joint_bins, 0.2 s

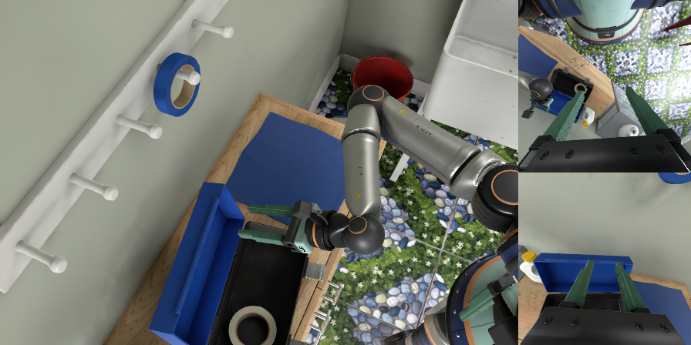R joints 76 69 -74 135 26 -106 -89, 462 -380 359, 68 -57 -47, -63 -78 3, 42. L joints 160 0 -110 64 -20 108 -117, 284 -20 615, 0 0 -100, 0 100 0, 80. Torso joints 436. Camera 568 -1 1208, -16 -48 -86, -95 33 -1

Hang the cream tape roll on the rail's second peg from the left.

120 115 130 123 151 126 138 133 128 128 128 128 128 128 128 255 128
